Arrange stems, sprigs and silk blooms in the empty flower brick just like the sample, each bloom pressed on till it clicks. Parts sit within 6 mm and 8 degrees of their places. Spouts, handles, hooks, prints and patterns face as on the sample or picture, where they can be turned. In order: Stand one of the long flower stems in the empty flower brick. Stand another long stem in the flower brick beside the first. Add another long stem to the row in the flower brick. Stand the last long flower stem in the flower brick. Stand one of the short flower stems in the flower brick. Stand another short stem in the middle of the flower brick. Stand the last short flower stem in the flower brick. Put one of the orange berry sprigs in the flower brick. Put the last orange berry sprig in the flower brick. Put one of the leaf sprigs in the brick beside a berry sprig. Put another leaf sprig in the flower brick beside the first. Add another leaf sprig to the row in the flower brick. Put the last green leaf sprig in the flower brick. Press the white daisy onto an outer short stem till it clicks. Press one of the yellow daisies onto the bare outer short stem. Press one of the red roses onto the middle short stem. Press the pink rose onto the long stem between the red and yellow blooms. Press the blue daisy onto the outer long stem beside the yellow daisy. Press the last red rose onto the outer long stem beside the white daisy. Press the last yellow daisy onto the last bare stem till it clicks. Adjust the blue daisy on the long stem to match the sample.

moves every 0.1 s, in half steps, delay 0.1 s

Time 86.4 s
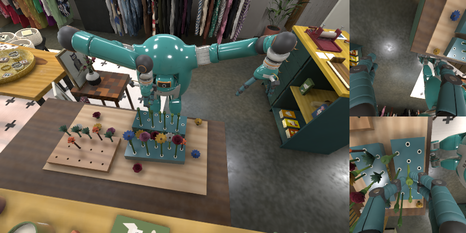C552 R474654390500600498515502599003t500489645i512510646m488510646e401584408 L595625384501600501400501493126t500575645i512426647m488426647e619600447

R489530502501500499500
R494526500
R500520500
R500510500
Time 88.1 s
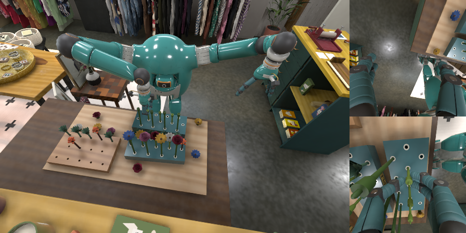C552 R471670391502600500515500599012t500485645i512514646m488514646e399589405 L595625384501600501400501493126t500575645i512426647m488426647e619600447

R499456499t500496500m500504500
R496426496t500489500i500510500m500510500
R489404491500498500500t500486500i500514500m500514500
R473404479500496500500t500488500m500512500
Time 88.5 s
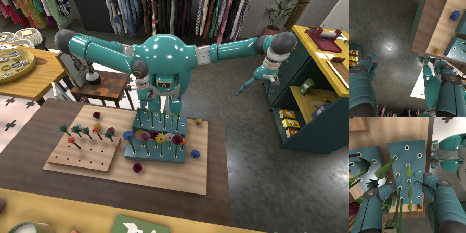C552 R470658390502600500515500599029t500476645i512522646m488523647e397587408 L595625384500600501400501493126t500575645i512426647m488426647e619600447

R452416465500496500500e469492531
R429448454500494500500e459506529
R412478444500494503500e453520523
R404498444500496503500e451528520
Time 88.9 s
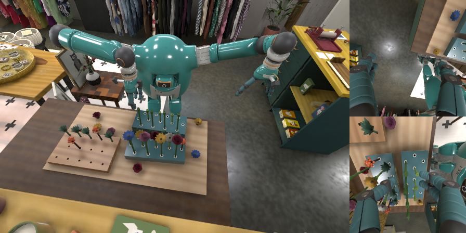C552 R460643384503600500512500599048t500467645i512532646m488532647e390585415 L596625384500600501400500493126t500575645i512426647m488426647e619601447

R402508448499496501500
R402514451499496501500
R401520452499496501500
R402524454499496501500
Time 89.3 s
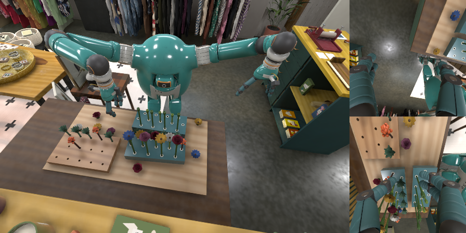C552 R435644371502600500508500600048t500467645i512532646m488532647e379592419 L595625384500600501400501493126t500575645i512426647m488426647e619600447

R405528454
R413534457e481518512
R426538462497500503500
R452534473
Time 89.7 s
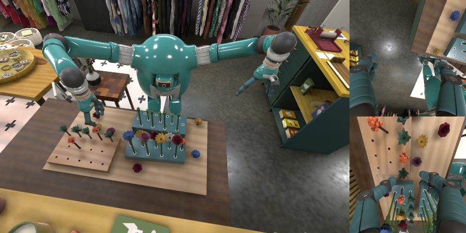C552 R415651361501600500507500600048t500467645i512532646m488532647e373598423 L595625384500600501400501493126t500575645i512426647m488426647e619600447

R475528487
R490516495
hold
hold
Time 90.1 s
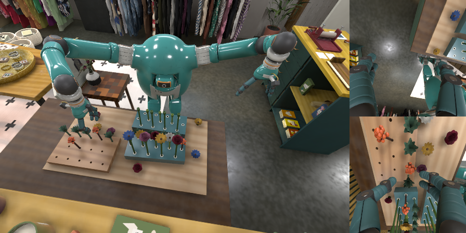C552 R410656358501600499507501600048t500467645i512532646m488532647e371601423 L595625384501600501400501493126t500575645i512426647m488426647e619600447

hold
hold
R497514506501500501500
R492530510
R493546507
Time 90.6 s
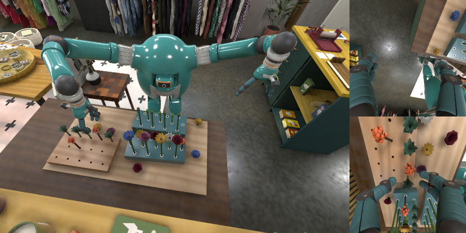C552 R409658359500600499507501600048t500467645i512532646m488532647e371601423 L595625384500600501400501493126t500575645i512426647m488426647e619600447

R496554504t500504500i500497500m500496500
R499548501t500505500i500496500m500495500
R501532501m500495500
R500516500t500505500i500496500m500495500
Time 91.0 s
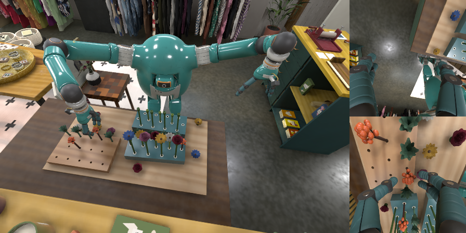C552 R409668359500600499507501600042t500470645i512530646m488529647e369604423 L595625384501600501400501493126t500575645i512426647m488426647e619600447

Rt500505500i500496500m500495500
Rt500505500i500496500m500495500
Rt500499500i500496501m500499500
Rt500499500i500496501
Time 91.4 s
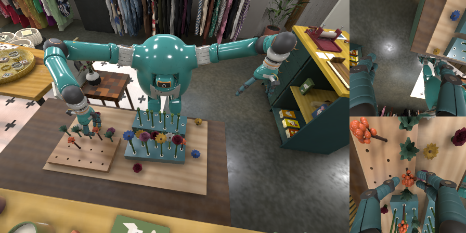C552 R409670359500600499507501600034t500474646i512526646m488525647e369605423 L595625384501600501400501493126t500575645i512426647m488426647e619600447

Rt500504499i500499500m500497499
Rt500509498i500499499m500495499
Ri500499499
Ri500497499m500495499
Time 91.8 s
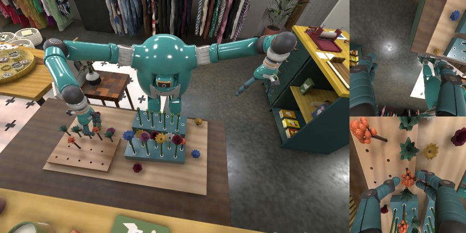C552 R409670359500600499507501600032t500476645i512525647m488525647e369605423 L595625384501600501400501493126t500575645i512426647m488426647e619600447

Ri500495499m500493499
R500496500m500493498
R500482500t500506498m500493498
R503464500
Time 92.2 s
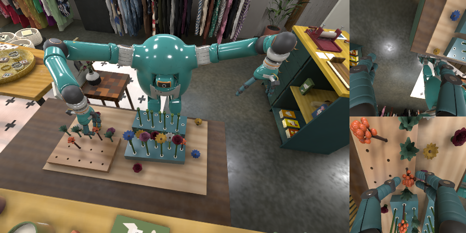C552 R409669359500600499507501600030t500476645i512524646m488524647e369605423 L595625384501600501400501493126t500575645i512426647m488426647e619600447

R512450505
R525442513t500507499i500496499m500493499
R551448530e513474502
R576458545
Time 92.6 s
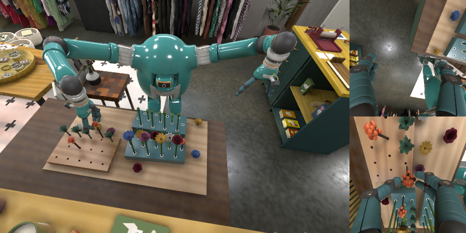C552 R413658362500600499507501600029t500477645i512523646m488524647e370602424 L595625384501600501400501493126t500575645i512426647m488426647e619600447

R588468553t500507498i500495499m500492498
R588474556
R586480560t500509497i500494498m500491497
R583482562
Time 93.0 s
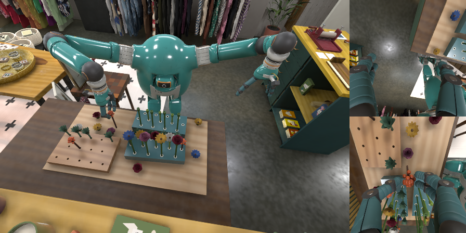C552 R432651373499600499507501600028t500477645i512523646m488523647e374597423 L595625384501600501400501493126t500575645i512426647m488426647e619601447

R583486565m500491498e532468487
R584488567i500495499m500492498e539462486
R584492564
R586494560
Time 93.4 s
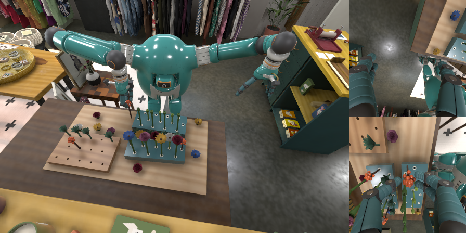C552 R450648388499600498506502600027t500478645i512522646m488523646e381590420 L595625384501600501400501493126t500575645i512426647m488426647e619600447

R591494553
R595494546e578460473
R600496534e591462472
R604496520e598470471
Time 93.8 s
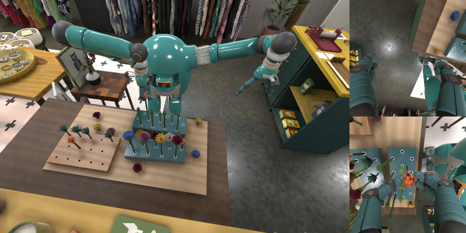C552 R471647399499600499506501600027t500478645i512522646m488523646e395582414 L595625384501600501400501493126t500575645i512426647m488426647e619600447

R605496503e601480471
R606494486e603488474
R602496473e602498476
R600498464500500500500
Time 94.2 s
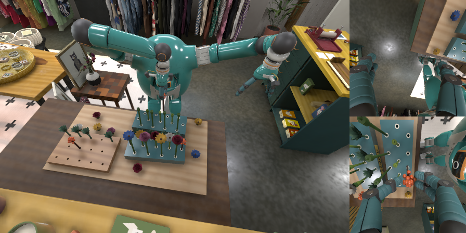C552 R494646399499600499506501600027t500478645i512522646m488523646e418577408 L595625384501600501400501493126t500575645i512426647m488426647e619601447

R597502456
R593508451
R583516452
R570522456
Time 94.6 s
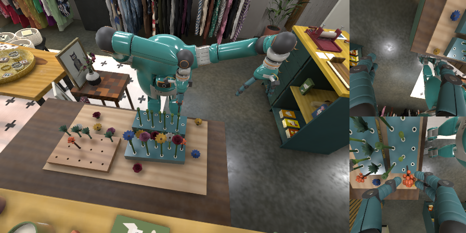C552 R515647389499600500506500600027t500478645i512522646m488523646e440580403 L595625384501600501400501493126t500575645i512426647m488426647e619601447

R543524470
R519524485
R506514495
R501504499
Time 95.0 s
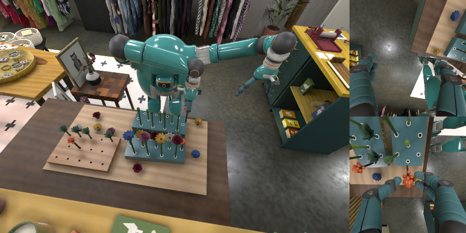C552 R524652384499600500506500600027t500478645i512522646m488523646e451586400 L595625384501600501400501493126t500575645i512426647m488426647e619601447

R500500500499500499500
hold
hold
R490510501503500500500
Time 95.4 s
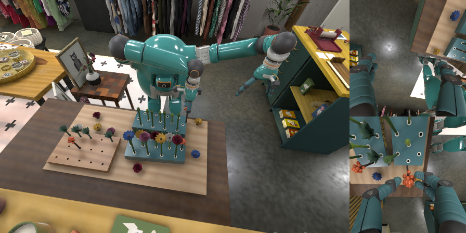C552 R524652384500600499506501600027t500478645i512522646m488523646e451586400 L595625384501600501400501493126t500575645i512426647m488426647e619601447

R482522500507500502500
R484530501507500502500
R492530500
R496526501503500500500
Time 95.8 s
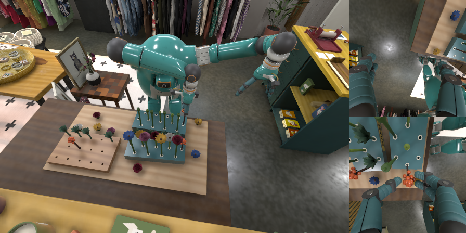C552 R521657384499600503506497600027t500478645i512522646m488523646e449588398 L595625384501600501400501493126t500575645i512426647m488426647e619601447

R499520501
R500510500
hold
hold
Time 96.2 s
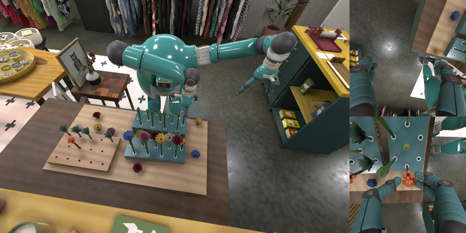C552 R521661384499600504506496600027t500478645i512522646m488523646e449590397 L595625384501600501400501493126t500575645i512426647m488426647e619601447

R500516500
R500530500t500506499i500496499m500494499
R497534500501500501500t500502500i500499500m500498500
R499530501t500499500i500501500m500501500e506506497
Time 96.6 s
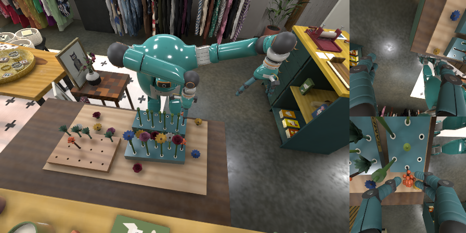C552 R520665384499600504506496600027t500478645i512522646m488523647e449591396 L595625384501600501400501493126t500575645i512426647m488426647e619601447

R500518500t500498500i500502500m500502500
Rt500497500i500503500m500503500
R500500500t500496500i500504500m500504500
R500496500t500492500i500508500m500508500
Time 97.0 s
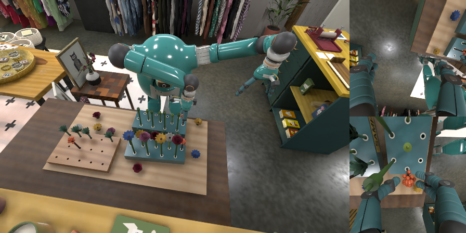C552 R520668384499600505506495600032t500475646i512524646m488525647e450592396 L595625384500600501400501493126t500575645i512426647m488426647e619600447

R500482500m500506500
R501462499
R499432499
R494408497
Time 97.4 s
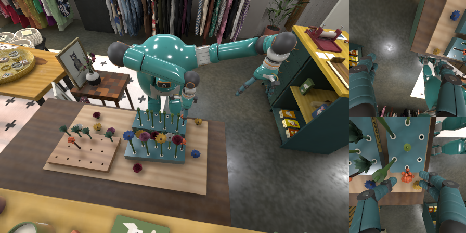C552 R520662384498600505506495600047t500468646i512532646m488532647e449591397 L595625384501600501400501493126t500575645i512426647m488426647e619600447

R486400496t500499500
R471408494
R445436487499502499500
R423466480497506500500
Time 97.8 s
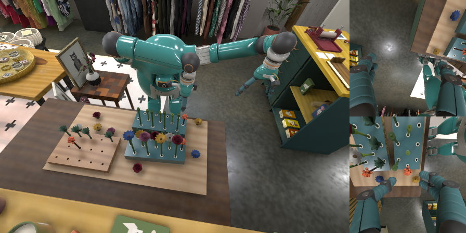C552 R515642383499600504507496600048t500467646i512532646m488532647e445583401 L596625384500600501400500493126t500575645i512426647m488426647e619600447

R408492475499508501500
R401508474500510500500
R399516472500512500500e412504507
R399514472500512500500e417504513
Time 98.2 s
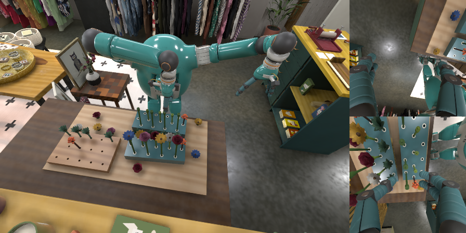C552 R495641377500600503513497599048t500467646i512532646m488532647e427582401 L595625384500600501400500493126t500575645i512426647m488426647e619600447

R401512474500512500500
R399510472499514501500
R398510471500516503500
R400508469499516501500
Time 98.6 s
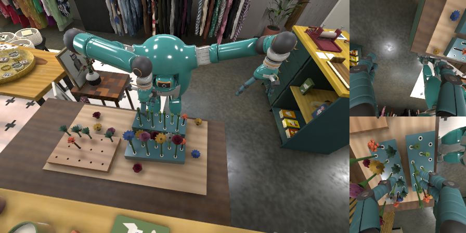C552 R473643371500600502524498597048t500467646i512532646m488532647e409584404 L595625384500600501400500493126t500575645i512426647m488426647e619601447

R401506471500514500500
R399504472500514500500e441514527
R399506472499514501500
R401506471499514501500
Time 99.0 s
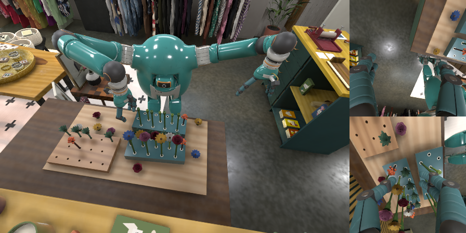C552 R450644364500600502535498594048t500467646i512532646m488532647e394588410 L595625384500600500400500493126t500575645i512426647m488426647e619601447

R400508469499514501500
R400506469499512501500
R401506471499510501500
R401506471499510501500e469518520
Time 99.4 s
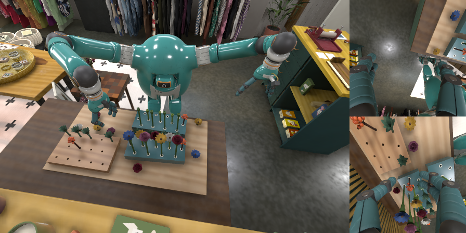C552 R431646358500600501543499590048t500467646i512532646m488532647e383593415 L595625384500600501400501493126t500575645i512426647m488426647e619601447

R400508469499508501500e473514521
R401510471499504501500e479514513
R399514472e481518509
R402516472e484518509
